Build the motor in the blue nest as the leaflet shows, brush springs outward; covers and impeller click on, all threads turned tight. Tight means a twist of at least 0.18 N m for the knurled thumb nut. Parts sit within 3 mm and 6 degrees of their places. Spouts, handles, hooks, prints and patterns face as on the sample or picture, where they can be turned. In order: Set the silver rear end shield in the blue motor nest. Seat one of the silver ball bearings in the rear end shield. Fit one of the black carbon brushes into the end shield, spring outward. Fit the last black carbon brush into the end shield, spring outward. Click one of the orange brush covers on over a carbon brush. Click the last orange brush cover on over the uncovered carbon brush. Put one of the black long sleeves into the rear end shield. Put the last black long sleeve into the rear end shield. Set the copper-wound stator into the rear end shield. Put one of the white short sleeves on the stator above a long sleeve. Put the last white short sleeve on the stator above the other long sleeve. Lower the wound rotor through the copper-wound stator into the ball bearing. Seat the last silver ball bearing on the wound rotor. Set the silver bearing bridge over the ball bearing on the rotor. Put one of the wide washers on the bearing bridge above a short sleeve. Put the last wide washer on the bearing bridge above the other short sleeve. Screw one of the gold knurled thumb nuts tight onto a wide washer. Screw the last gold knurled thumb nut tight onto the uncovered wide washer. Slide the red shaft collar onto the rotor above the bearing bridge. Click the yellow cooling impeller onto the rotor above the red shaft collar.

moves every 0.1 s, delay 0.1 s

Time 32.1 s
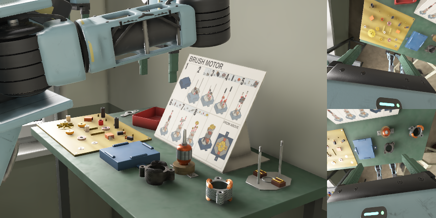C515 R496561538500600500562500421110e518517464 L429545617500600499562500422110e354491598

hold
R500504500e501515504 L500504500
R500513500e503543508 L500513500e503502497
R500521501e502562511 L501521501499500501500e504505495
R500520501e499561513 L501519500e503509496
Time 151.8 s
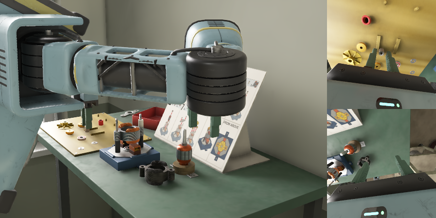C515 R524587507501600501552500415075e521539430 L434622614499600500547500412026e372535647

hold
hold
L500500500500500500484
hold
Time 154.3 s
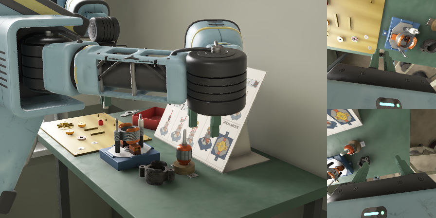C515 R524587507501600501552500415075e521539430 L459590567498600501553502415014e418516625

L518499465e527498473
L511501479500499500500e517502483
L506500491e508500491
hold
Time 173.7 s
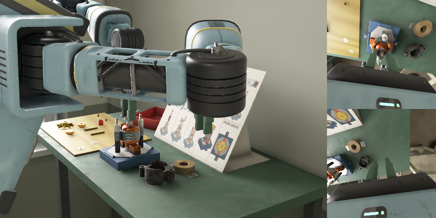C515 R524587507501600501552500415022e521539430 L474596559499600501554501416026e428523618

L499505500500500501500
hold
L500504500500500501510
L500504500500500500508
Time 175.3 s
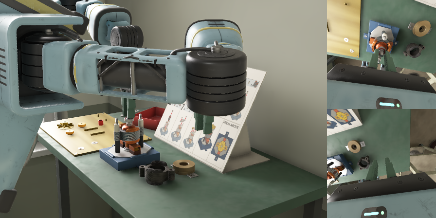C515 R524587507501600501553500415022e521539430 L474594559499600501554501416013e428521618

L500502500
L500506501500500501500
L499511501
L499514501500500501500
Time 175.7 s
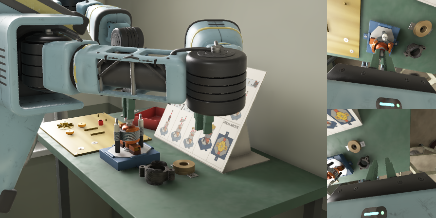C515 R524587507501600501553500415022e521539430 L474596559499600501554501416013e428522618

L498519501
L498519501500500502500
L497519501
hold
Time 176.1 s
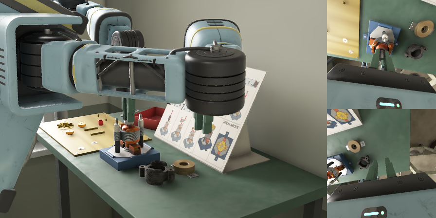C515 R524587507501600501553500415022e521539430 L474597559498600501554501416013e428523617

hold
L498513501500500501500
L499508500
L499503500
L500497500500500500500
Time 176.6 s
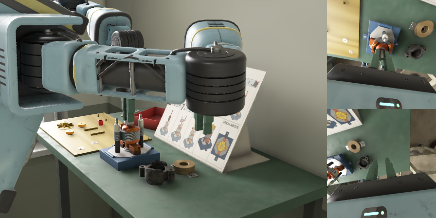C515 R524587507501600501553500415022e521539430 L474597559498600501554501416013e428523618

L500485500e497489500
L500473500e495483500
L499473504e493484502
L499480511500499501500
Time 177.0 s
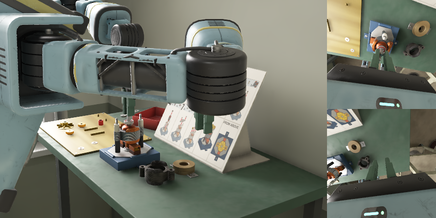C515 R524587507500600501553500415022e521540430 L474590559499600501554501416013e426518618

L499487525500498500500
L498497538500497500500
L497501548500496500500
L497501553500495500500e471503525
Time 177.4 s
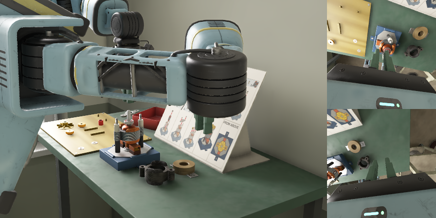C515 R524587507501600501552500415022e521539430 L473586569499600500556501417013e421517623

L496500555500495500500e470502523
L496499555500495500500e471502520
L496501555501495500500e472504518
L497500555501495500500e474503515
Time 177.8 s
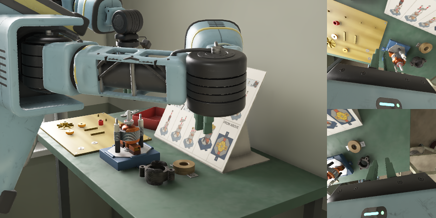C515 R524587507501600501553500415022e521539430 L472586592499600500562501422013e408519633

L496500555500495500500
L496500555500495500540
L496500555501496500540
L497501555501496500538
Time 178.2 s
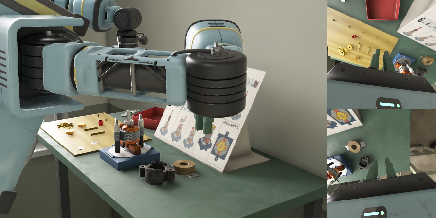C515 R524587507501600501552500415022e521539430 L470586618499600500568500427026e396522640

L497505555500495500500e489504505
L496511554500495500500
L497521555501495500500
L496534555501495500500
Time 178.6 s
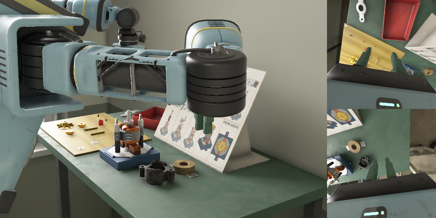C515 R524587507501600501552500415022e521539430 L469589642499600500573500432057e392526642

L496543555500495500500
L497547553500495500500
L497546545501496500500
L498542534501497499500e514523495
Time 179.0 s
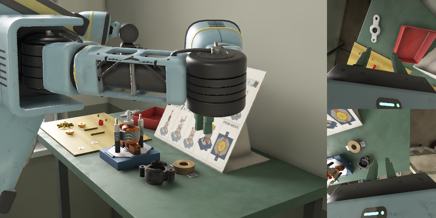C515 R524587507501600501552500415022e521539430 L467604662499600499577500437057e395535642

L499531520
L501519509
L501508502501500500500
hold
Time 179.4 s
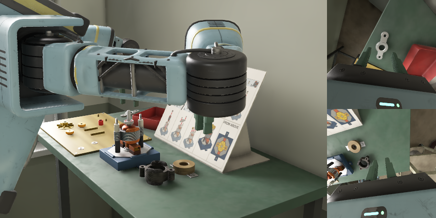C515 R524587507501600501553500415022e521539430 L467618673499600500579500439057e400543640

hold
hold
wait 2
L500503500
L501507500
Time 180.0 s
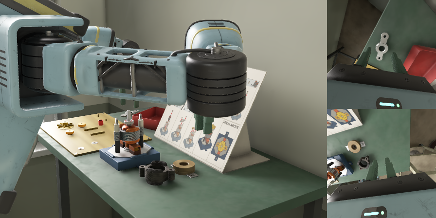C515 R524587507501600501553500415022e521539430 L467618672499600500579501439057e399543640

L501513500
L500516500
L499515500
L500510500
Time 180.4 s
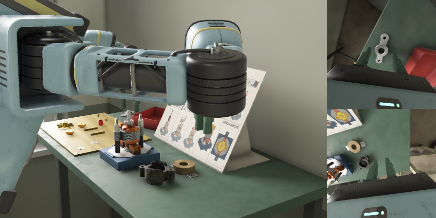C515 R524587507501600501553500415022e521539430 L467624672499600500579501439057e401547639

hold
L500502500
L500501500500500500472
hold
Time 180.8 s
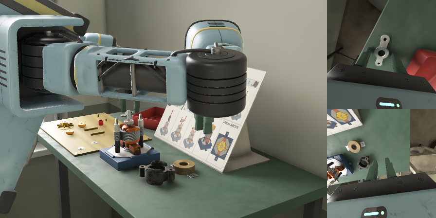C515 R524587507501600501553500415022e521539430 L467626672499600500579501439054e401548639

hold
hold
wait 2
L500494500
L500486499
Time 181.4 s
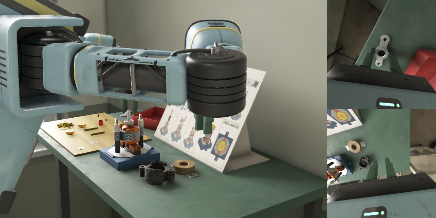C515 R524587507501600501552500415022e521539430 L467626672499600500579501439039e401547639

L500473498
L500462494e490475505
L502454483500502500500
L503451470500503500500
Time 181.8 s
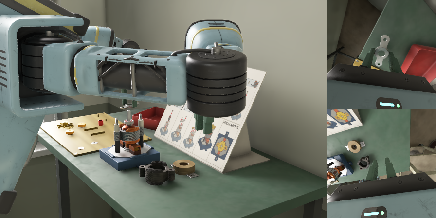C515 R524587507501600501553500415022e521539430 L467613670500600501579501439039e397538641

L503450457499504500500
L503450450499504500500
L504457446500505500500e495473499
L504466445500505501500e500477496
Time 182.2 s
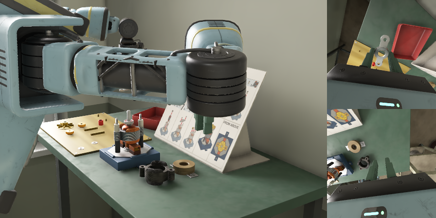C515 R524587507501600501552500415022e521539430 L468592652500600501575500434039e392526642

L504479444499505501500e506483495
L504491445499505500500
L504496446499505500500
L504500445499505500500
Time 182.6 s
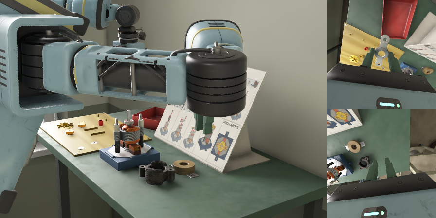C515 R524587507501600501553500415022e521539430 L470585628499600501570501429039e395521640

L504500445500504500500e519495491
L504500445500505500500e520492489
L504500446500505500500e523493487
L503500446499505500500e524495486
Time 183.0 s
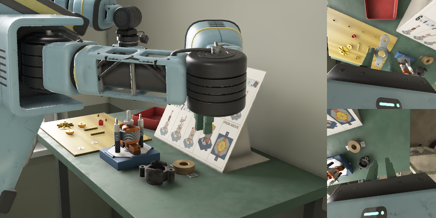C515 R524587507501600501552500415022e521539430 L471584608499600501566501424039e401519637

L503500445499505500500e526494483
L503501445499505500500
L504500446500505500500
L504499447500505500500
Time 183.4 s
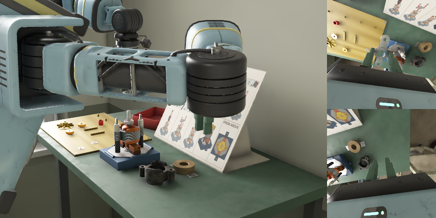C515 R524587507501600501552500415022e521539430 L473585582499600501559501419039e415517628

L503500450500504500500
L503501457499503500500
L502506470499503500500e516500484
L501510483
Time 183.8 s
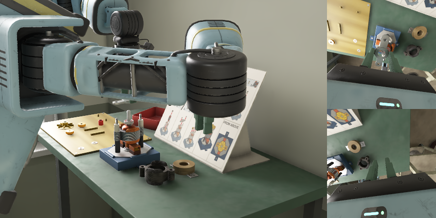C515 R524587507501600501552500415022e521539430 L474585564499600501555502416039e424517620

L501508493
hold
hold
hold
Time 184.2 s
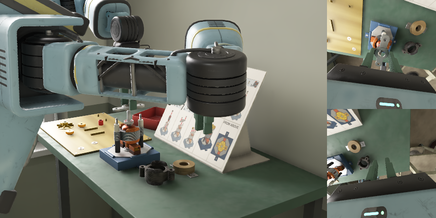C515 R524587507501600501553500415022e521539430 L474588559499600501554501416039e427517617

L500503500
L500506500501500500500
L500512500
L500515500
L500514500
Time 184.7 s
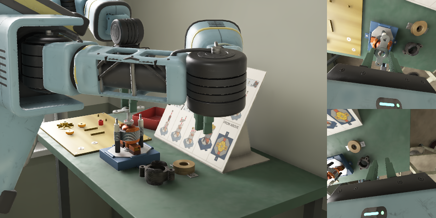C515 R524587507501600501553500415022e521539430 L474590559499600502554502416039e427519617

L500509500
L500504500
hold
hold
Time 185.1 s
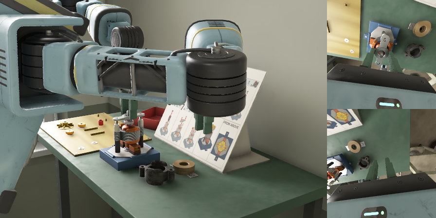C515 R524587507501600501552500415022e521539430 L474595559499600502553502416039e428521617

hold
L500507500
L500513500
L500511500
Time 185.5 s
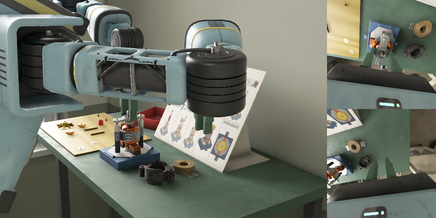C515 R524587507501600501552500415022e521539430 L474598559499600501554502416039e428523617

hold
hold
L500503501500500501514
hold
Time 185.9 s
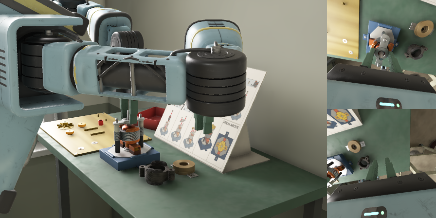C515 R524587507501600501552500415022e521539430 L474598559499600501554502416039e428523617

hold
hold
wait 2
L500496500
L500488500
